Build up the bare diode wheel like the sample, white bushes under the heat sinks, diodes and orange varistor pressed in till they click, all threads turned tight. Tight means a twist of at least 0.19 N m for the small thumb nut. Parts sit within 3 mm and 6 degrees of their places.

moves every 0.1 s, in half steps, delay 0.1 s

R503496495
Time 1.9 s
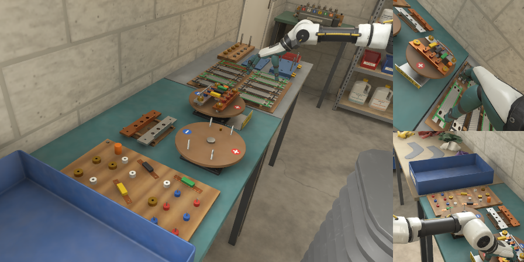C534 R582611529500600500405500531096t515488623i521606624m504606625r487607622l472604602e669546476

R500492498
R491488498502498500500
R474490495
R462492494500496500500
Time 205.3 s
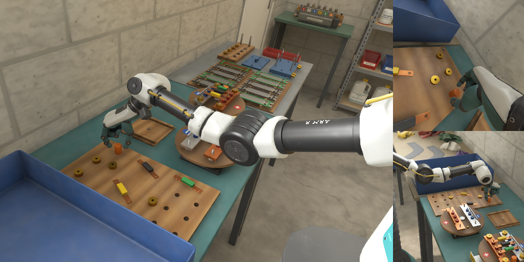C534 R457640429500600500400500492018t515524624i515571625m507543574r490540566l479539559e540588380

R504496497
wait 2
R502496498t500505500i500497501
hold
Rt500505500i500496500
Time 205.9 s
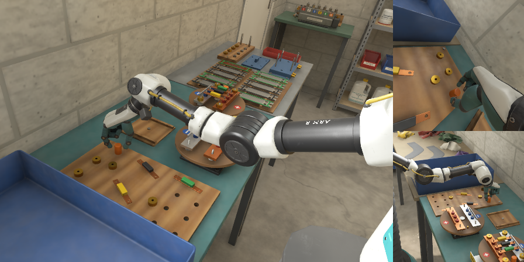C534 R457640429500600500400500492017t516525624i515570625m507543574r490540566l479539559e540588380

Rt499504500i500493500
Rt499504500
Rt499504500i500494500
Rt500502499i500496499
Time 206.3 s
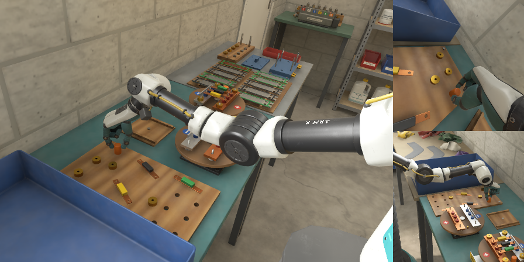C534 R457640429500600500400500492008t515530625i515564626m507543574r490540566l479539559e540588380

Rt501506498i501493498m500500499r500500499l500500499
Rt502509497i502491497m500500497r500500497l501500497
Rt501510497i501491497
Rm500500497r500500497l501501497
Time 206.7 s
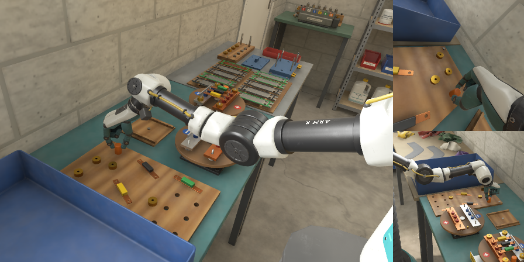C534 R457640429500600500400500492007t515531624i515562626m507543573r490540565l479539558e540588380

Rm500500497r500500497
Rt501510498i501490498m500500497r500500497l500500498
Rm500500497r500500497l500500498
R504486497i502489497m500500497l500500498
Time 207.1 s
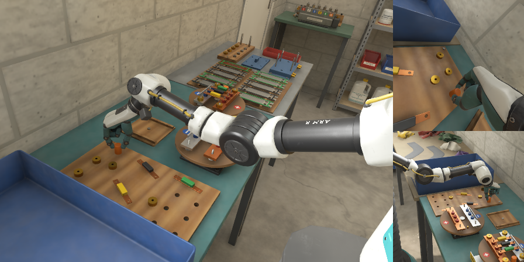C534 R457640429500600500400500492007t515531624i515562626m507544569r490540561l479540555e540588380

R510472500t501511497m500500497r500501497l500501498
R533452510500492500500m500500497l500501498
R561440518500484500500
R583442526500478500500t501512496i501489496m500501498r499501499l500501499
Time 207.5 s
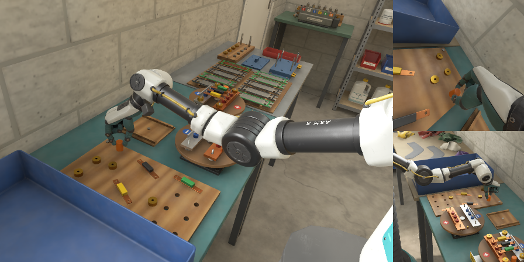C534 R459635429500600500401500490006t515531624i516562626m507544565r490541557l479541552e543589381

R594448530500474500500t502512496
R599454533500472500500i502488496r499501499
R601458532500472500500r500501499
R601462532498472498500
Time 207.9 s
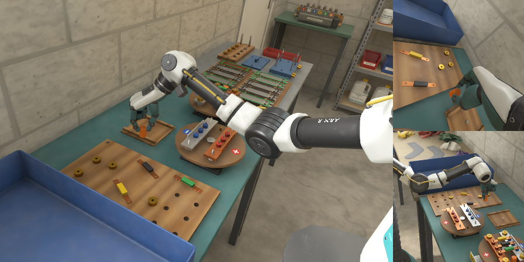C534 R478625436500600501404500473007t515532624i515562626m507545563r490542556l478542551e558590392

R603464534498470498500
R603468534498470500500
R605472533500472500500
R607476533500472500500
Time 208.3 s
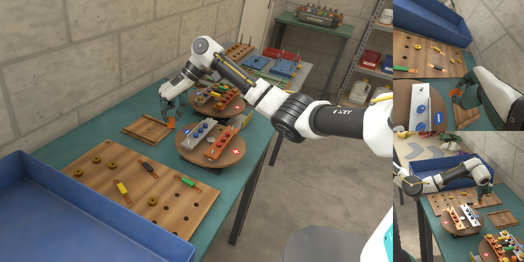C534 R499618443500600500412500453007t515532624i516562626m507545563r490542556l478542551e575583402

R605480533500472500500
R605486535498470500500
R605494533498470500500
R596508529500474498500
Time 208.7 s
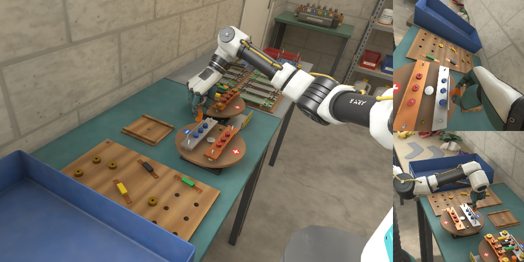C534 R520615450499600500423500436007t515532624i516562626m507545563r490542556l478542551e589573409

R581520524500478498500
R552528514500486500500
R526528505500492500500
R510520498
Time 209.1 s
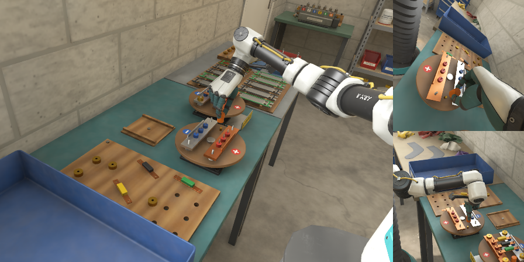C534 R537619456499600500434499425007t515532624i516562626m507545563r490542556l478542551e593569410

R503508495
R501502496
hold
R501496494
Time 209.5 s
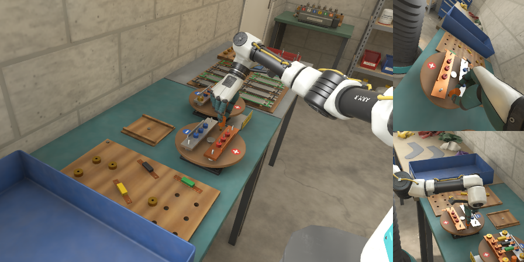C534 R538623457500600500435499424007t515532624i516562626m507545563r490542556l478542551e592571410

hold
hold
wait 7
R501496494
hold
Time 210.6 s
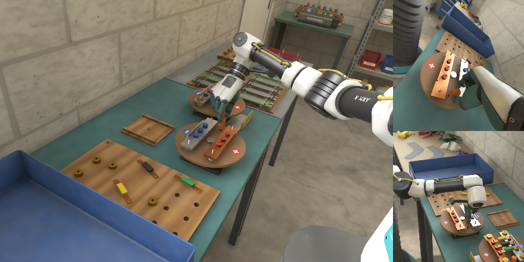C534 R538623456500600500435500424007t515532624i516562626m507545563r490542556l478542551e592571410

R501496496
hold
hold
R501500496
R501504496
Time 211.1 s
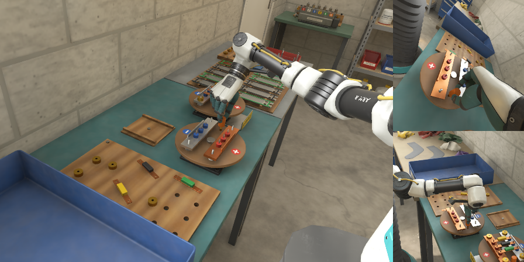C534 R538623456500600500435500424007t515532624i516562626m507545563r490542556l478542551e592571410

R501506496
R501504496
R501502496
R501502496
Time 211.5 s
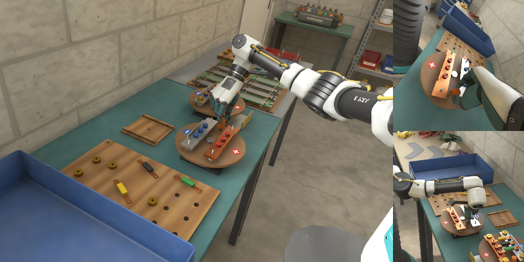C534 R538624456500600500435499424007t515532624i516562626m507545563r490542556l478542551e592571409

R501504496
R501506496
R501508496
R501494496
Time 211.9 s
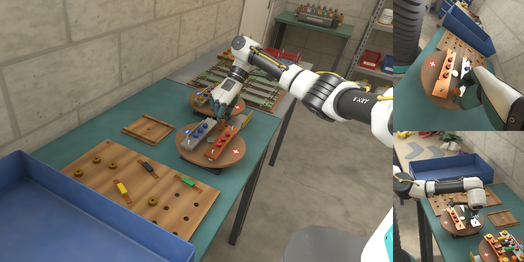C534 R538626457500600500435500424007t516532624i516562626m507545563r490542556l478542551e591572409

hold
hold
hold
hold
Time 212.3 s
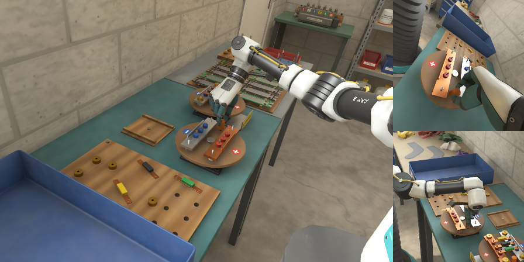C534 R538625457500600500435500424007t516532624i516562626m507545563r490542556l478542551e591572409

hold
R501492496
R501490496
R501484496
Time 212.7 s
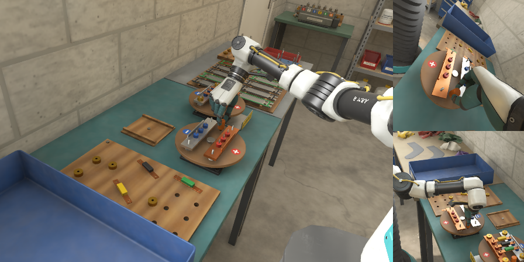C534 R538625457500600500435499424007t516532624i516562626m507545563r490542556l478542551e591572409

R501480496
R501484496
R501490496
hold
